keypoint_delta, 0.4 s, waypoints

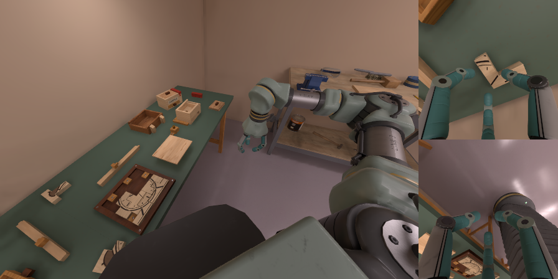R 170 436 403, 0 100 0, 2 0 -100, 39, tips 0 -25 146, 20 11 147, -30 17 147. L -755 557 37, 0 100 0, -35 0 -94, 56, tips 0 35 146, 31 -18 147, -32 -18 147. Base. Camera 607, 0 70 72, 100 0 0

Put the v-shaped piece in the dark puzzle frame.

R500500500500500496500500505i499501501m500500500 L501527500501501505498500496t500500501i500500500m500500500 B500500500
